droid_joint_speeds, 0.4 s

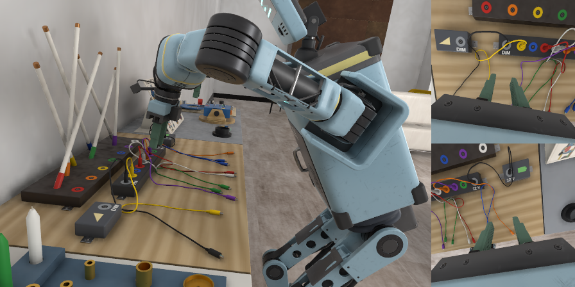R joints 145 64 -97 108 -78 98 -136, 478 -348 250, 10 1 -100, 1 -100 -1, 42. L joints 145 32 -111 105 100 -73 60, 524 134 170, 18 -3 -98, -16 -99 0, 31. Torso joints 379. Base. Camera 325 975 421, 4 -96 -27, -99 -7 9

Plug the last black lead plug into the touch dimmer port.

[0.00, 0.00, 0.00, 0.00, 0.00, 0.00, 0.00, 0.62, -0.04, 0.34, -0.06, 0.05, 0.43, -0.48, -0.61, 0.71, 0.001, 0.000, 0.000, 0.000]
